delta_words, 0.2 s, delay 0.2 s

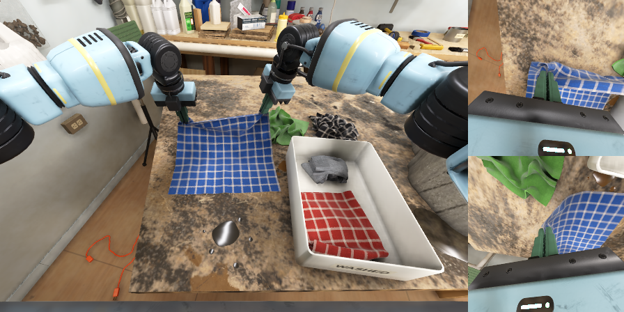R 100 316 505, -21 95 22, 27 27 -93, 2. L -162 334 483, 1 97 25, 100 -1 0, 2. Base. Head 0 47. Camera 483, 0 73 68, 100 0 0

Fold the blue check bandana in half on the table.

R right 2 near 6 ccw 1 tipright 1 close 2 L right 1 up 1 near 5 tipaway 0 open 1 E500501
